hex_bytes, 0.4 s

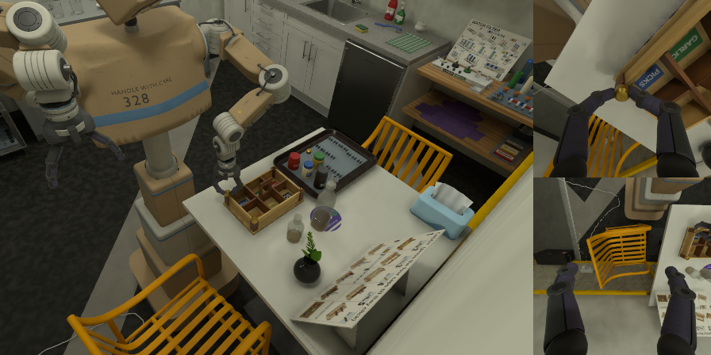R -365 542 529, 1 100 0, 77 0 64, 126, tips 0 -74 146, 0 74 147. L -84 923 808, 0 100 0, 100 0 -6, 15, tips 0 16 145, 0 -16 145. Base. Camera 1947, 5 72 69, 100 -6 0

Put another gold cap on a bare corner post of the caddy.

7FC8077FF8008008000008008008008008008008018067AC800800800FF0800800800800800800800800800
